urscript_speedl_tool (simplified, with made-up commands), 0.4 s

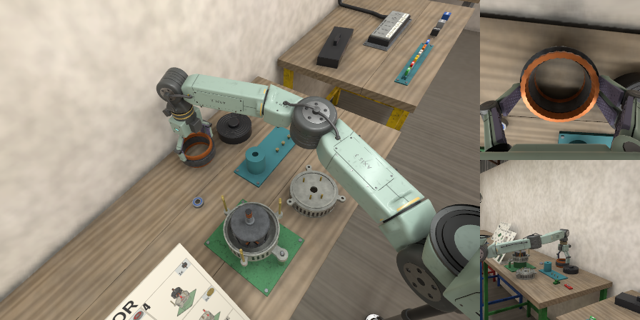R -213 653 567, 0 100 1, 56 -1 83, 111. Base. Camera 700, -8 79 60, 100 10 0

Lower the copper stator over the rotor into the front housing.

speedl(in_tool([0.001, 0.000, -0.052, 0.00, 0.00, 0.00]), a=5)
rq_move(40)
set_base([0.000, 0.000, 0.000])
